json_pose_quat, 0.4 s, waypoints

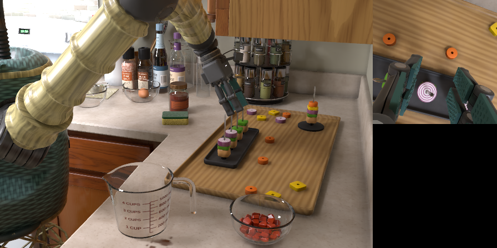R 670 -204 1075, 37 -34 -86, -68 -74 0, 45. Base. Camera 76 -1314 1490, 34 87 -36, 93 -37 0
{"arm": {"position": [0.670, -0.204, 1.075], "rotation": [0.095, 0.900, -0.350, 0.242], "gripper": 0.045}, "base": [0.000, 0.000, 0.000]}

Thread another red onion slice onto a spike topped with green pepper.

{"arm": {"position": [0.706, -0.182, 1.113], "rotation": [0.095, 0.900, -0.351, 0.241]}}
